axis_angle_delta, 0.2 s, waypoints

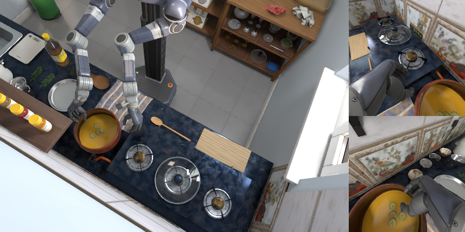R 734 -77 189, 37 41 -83, 43 -87 -23, 32, tips 16 26 123, 21 71 125, 4 76 125, -12 75 122, -28 77 109. L 677 187 208, 42 -36 -83, -31 -92 24, 34, tips 15 -23 124, 21 -71 125, 4 -74 125, -12 -75 122, -27 -77 109. Base. Camera 958 484 1386, -35 -7 -93, -37 93 7

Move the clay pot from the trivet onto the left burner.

right position: 0.1 -1.2 -0.4; rotation: 0.42 0.03 -0.91 8.3; gripper: 4.0; thumb: 0.0 -0.7 0.1; index: 0.0 0.3 0.0; middle: 0.0 -0.2 0.0; ring: 0.0 0.0 0.0; little: 0.0 0.0 0.0
left position: 1.8 -1.7 -0.9; rotation: -0.50 0.05 0.86 7.0; gripper: 3.9; thumb: 0.0 0.3 0.1; index: 0.0 -0.4 0.0; middle: 0.0 -0.1 0.0; ring: 0.0 0.0 0.0; little: 0.0 0.0 0.0
